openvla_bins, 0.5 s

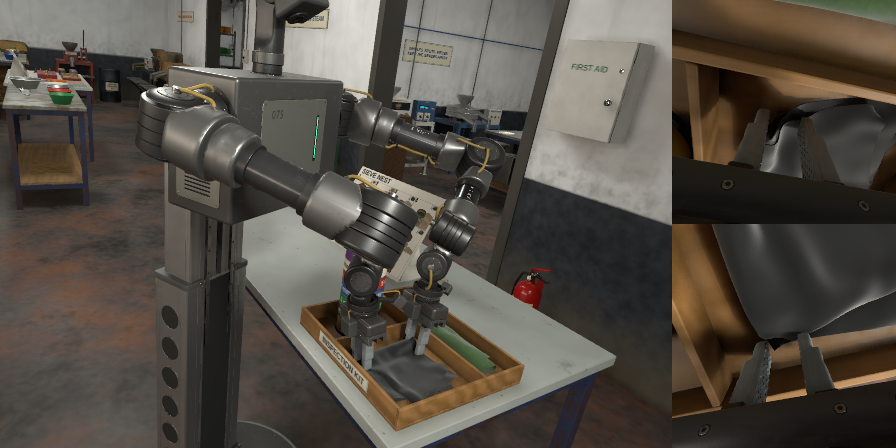R 56 297 1040, 0 94 35, 51 30 -80, 28. L 185 286 1118, -18 95 24, 52 30 -80, 29. Base. Camera 654, 12 -93 -34

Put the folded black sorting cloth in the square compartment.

125 114 131 145 127 138 69 125 114 131 146 126 139 71 128 128 128
